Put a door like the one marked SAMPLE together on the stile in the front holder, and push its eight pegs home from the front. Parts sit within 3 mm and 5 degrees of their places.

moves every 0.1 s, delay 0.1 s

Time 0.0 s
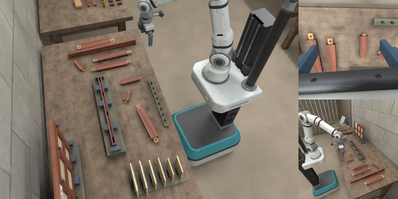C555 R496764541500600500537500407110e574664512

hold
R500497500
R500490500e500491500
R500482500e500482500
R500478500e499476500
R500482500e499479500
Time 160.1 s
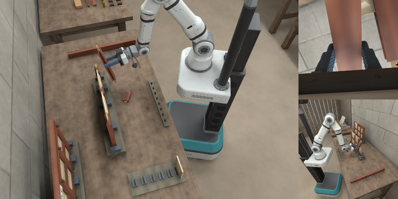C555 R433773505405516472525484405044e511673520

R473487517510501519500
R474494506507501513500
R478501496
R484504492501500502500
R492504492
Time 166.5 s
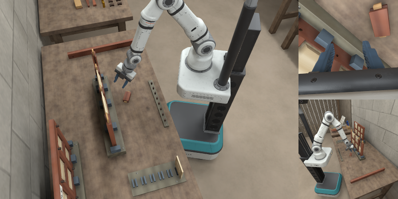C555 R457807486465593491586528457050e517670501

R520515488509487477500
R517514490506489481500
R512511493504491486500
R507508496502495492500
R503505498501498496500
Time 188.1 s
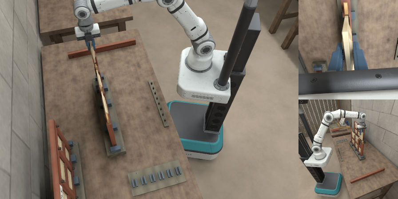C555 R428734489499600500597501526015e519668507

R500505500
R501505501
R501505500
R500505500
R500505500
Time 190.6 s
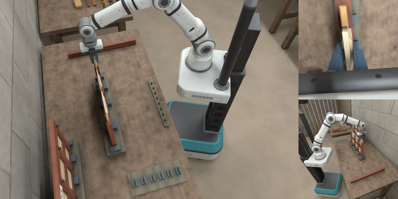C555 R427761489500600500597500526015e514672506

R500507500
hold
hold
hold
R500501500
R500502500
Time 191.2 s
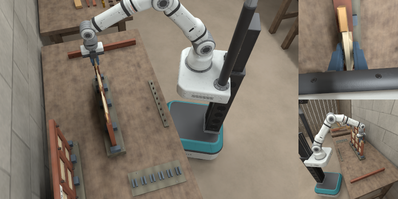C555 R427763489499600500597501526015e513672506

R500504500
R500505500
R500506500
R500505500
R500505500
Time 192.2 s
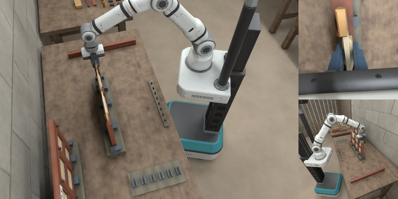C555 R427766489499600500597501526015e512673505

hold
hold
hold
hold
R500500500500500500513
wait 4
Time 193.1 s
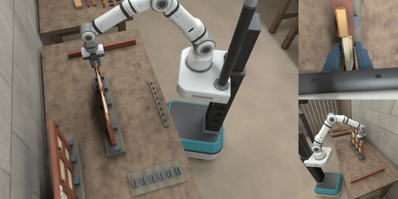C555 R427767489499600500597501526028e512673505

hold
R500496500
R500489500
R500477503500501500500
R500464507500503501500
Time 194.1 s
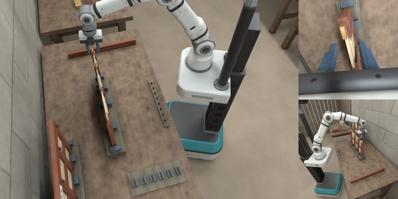C555 R426745503493600499600507506038e520667513

R494513553500525501500
R495530550500524498500
R496542548499523496500
R497547548499523496500
R497549547499523496500
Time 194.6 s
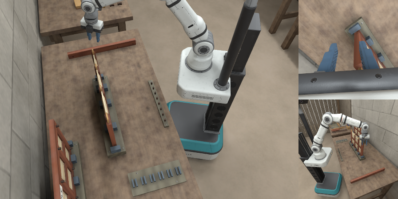C555 R423756529494600500593505464038e513671523

R496548547500523497500
R496548547500523497500
R496548547500522497500
R496548546499522498500
R496547546500522499500
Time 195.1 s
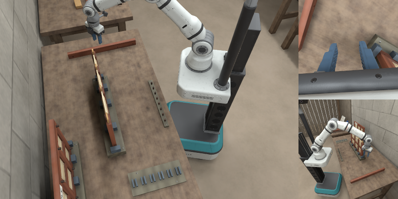C555 R421781553500600500572500430038e501684535

R496548546500522499500
R496547546501522500500
R495547545501521501500
R496542540501519501500
R497536532501515501500
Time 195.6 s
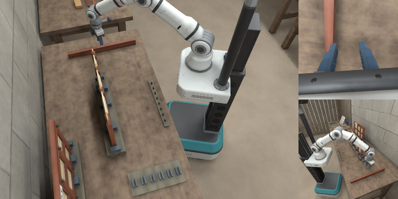C555 R419805576501600499540499409038e493702549

R497525522501510501500
R499514511501505501500
R500505504
hold
R500500500
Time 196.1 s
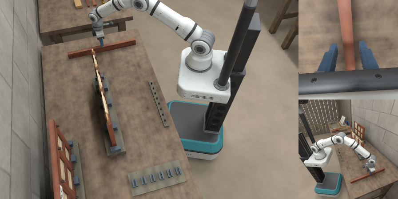C555 R418814584500600500528500404038e491708553

hold
hold
R500505500
R500511500
R500518500
R500521500
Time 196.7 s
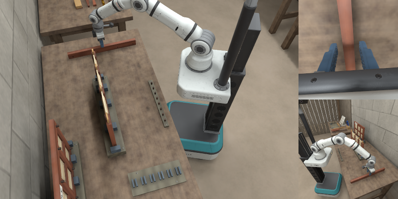C555 R418818584500600500529500404038e490710553

R500522500
R499520500500500501500
R500514500
R501509500
R500503500
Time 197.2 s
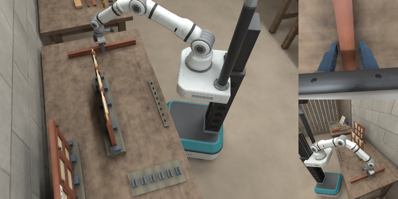C555 R418827584499600500529500404038e488715554

hold
hold
R501500500500500500474
hold
hold
hold
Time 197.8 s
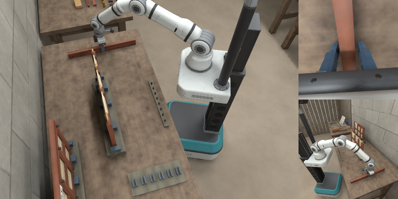C555 R418827584499600500529500404025e488715554

hold
hold
R500496500
R500490500
R500480500
R500470500
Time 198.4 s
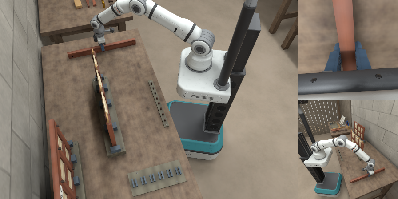C555 R418825584499600500529500404022e489713554

R500467500
R500473500
R500484500
R500493500
hold
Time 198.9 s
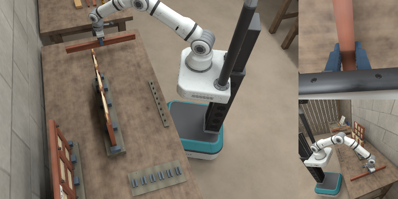C555 R418813584499600500529500404022e491707552

hold
R502493494499498500500
R503485487499496499500
R506471476500493499500
R508460468500489499500
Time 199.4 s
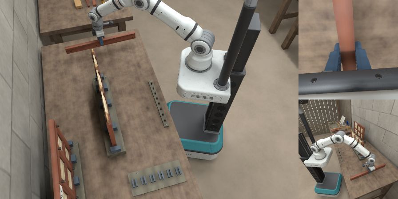C555 R419808579500600499534499406022e493702550

R510452460500487499500
R510448457500486499500
R509447455500485500500
R510446455499485501500
R510447455500485502500
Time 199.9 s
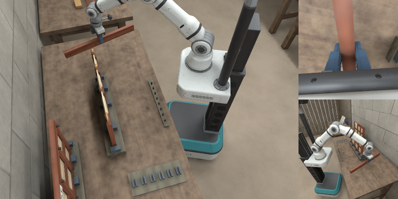C555 R423783558500600500556500417022e503683536

R510447455500484502500
R509447455500484503500
R509446455500484504500
R509446456501484504500
R509447455501483505500
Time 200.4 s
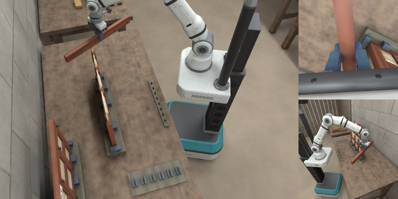C555 R428757535494600501577505436022e518668524

R509452453501483504500
R510457450500482504500
R512468444500481502500
R514480439500480499500
R515492435501479497500
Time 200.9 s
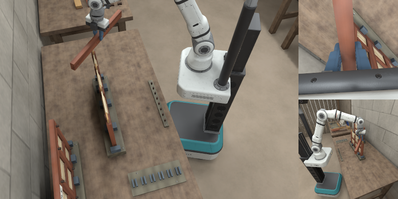C555 R434739509490599499593509464022e530661515

R515499434501479496500
R516502433501478496500
R516502433501478496500
R516503432500478497500
R515503433500479497500
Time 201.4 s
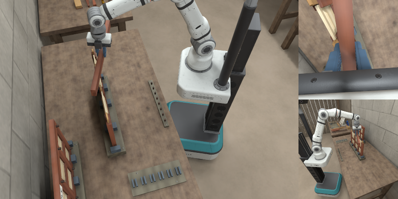C555 R442739475496600499600504502022e530662503

R510503439500481498500
R503504448501484498500
R492505463500490499500
R485506477500494499500
R484507489
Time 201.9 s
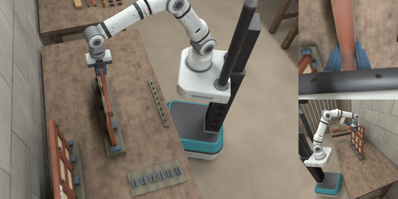C555 R441742452500600500597500526022e524668492

R489508495
R495507498
R499504500
hold
hold
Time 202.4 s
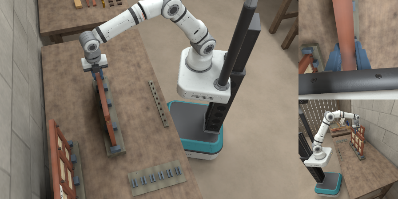C555 R438745450500600500596500527022e521671491

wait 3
R500500500
R500502500
R500504501
R500505501
R500505500
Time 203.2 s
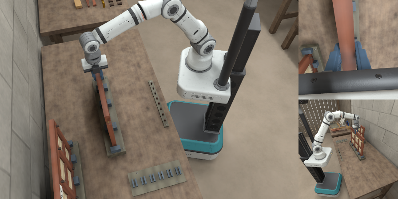C555 R438746451500600500596500527022e520671491

R500505500
R500505500
R501505500
R501505500
R501505500
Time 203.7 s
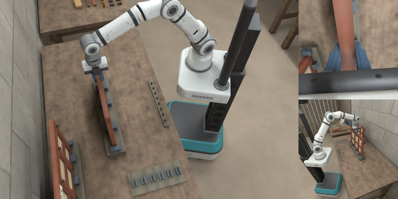C555 R438750451500600500596500526022e520671490

R500505500
R500505500
R500505500
R500505500
R500505500
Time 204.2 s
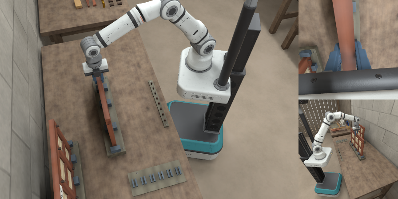C555 R438753450500600500596500526022e519672490

R501504500
R501503500
hold
R500502500500500500500
R500499500
hold
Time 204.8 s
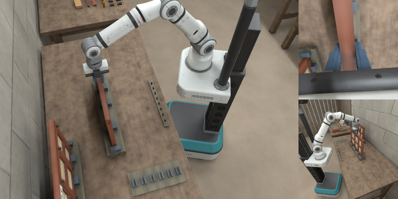C555 R438754450500600499596501526022e519672490

hold
hold
hold
hold
R500500500500500500514
hold
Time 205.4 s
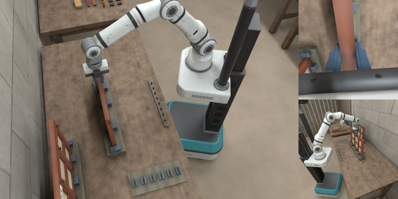C555 R438754450500600499596501526024e519672490

hold
hold
hold
R500494500
R500487500
R502474495498502502500
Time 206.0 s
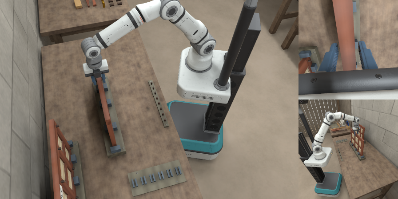C555 R438752450500600499596501526036e519672490

R504463487496505503488
R512465480495511503500
R520479477495516502500
R531503482496521498500
R541524490497524493500
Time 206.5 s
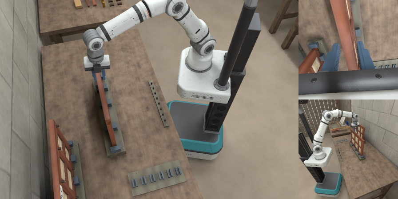C555 R444739443495600493599506509024e528666491

R547541499499525490500
R549548502501525489500
R550550504503526488500
R551550504504526488500
R550550504506525488500
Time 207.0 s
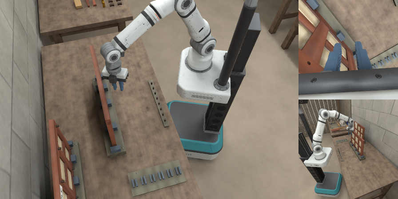C555 R467761442509599493593489465024e533664491

R550550504507525489500
R550550505508525489500
R550550505509525490500
R550549505511524491500
R550550505512524491500
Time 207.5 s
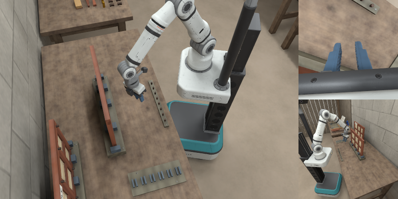C555 R493787444526597499566481427024e531667484

R549549505513523492500
R548548505514522493500
R542543504514519495500
R534536504511515496500
R522524503507509498500
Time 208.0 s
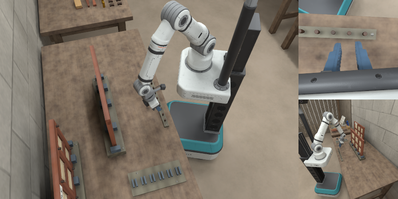C555 R516810446538592509532496406024e526676471

R511513502503504499500
R503505500501501500500
hold
R500500500
hold
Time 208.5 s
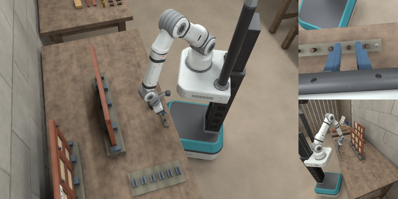C555 R520816447540591511527500404024e525679468

hold
R500505500
R500510500
R500517500
R500519500
R500516500
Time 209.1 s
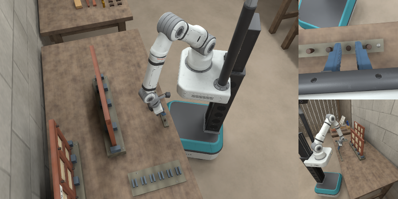C555 R520822447540591511527500404024e522683466

R500510500
R500505500
hold
hold
R500500500500500499476
hold
